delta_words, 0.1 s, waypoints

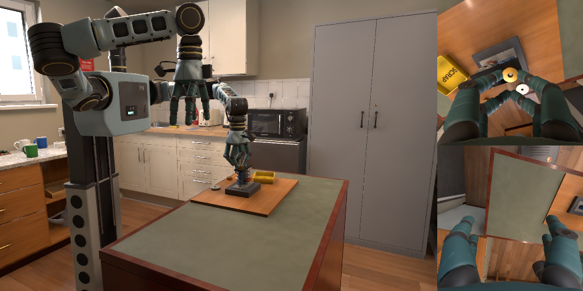R -67 54 701, 0 100 0, 27 0 96, 112, tips 19 -66 131, 19 66 131, -19 66 131, -19 -66 131. L 69 267 1083, 0 100 0, -78 0 -63, 17, tips 19 17 130, 19 -16 131, -19 -5 127, -19 6 127. Base. Camera 1253, 0 18 98, 100 1 0

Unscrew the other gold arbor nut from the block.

R right 0 tipaway 0 L right 0 ccw 2 close 16t500463473i500549454m500537461r500462462 B500501500
